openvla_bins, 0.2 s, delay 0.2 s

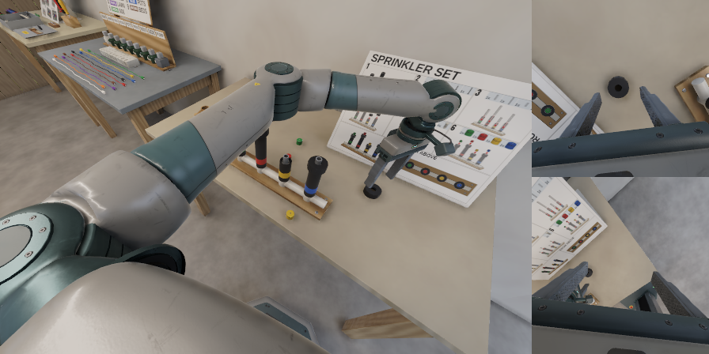R 565 -94 262, 1 64 77, 9 77 -64, 128. L 361 5 620, -1 65 76, -92 30 -26, 78. Base. Camera 561, 0 -64 -77

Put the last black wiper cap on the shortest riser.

128 128 128 128 128 128 255 128 128 128 129 127 127 155 128 128 128
